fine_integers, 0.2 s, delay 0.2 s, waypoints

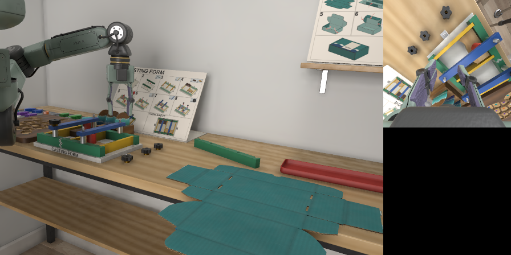R 620 -66 989, 0 -1 -100, -73 68 0, 48. Base. Camera -202 -747 1173, 87 44 -22, 46 -89 6
61979,-6600,98895,12591,-28770,79,4806,0,0,0

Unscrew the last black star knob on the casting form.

55925,1187,99058,3331,-31221,-54,4805,-44,36,1
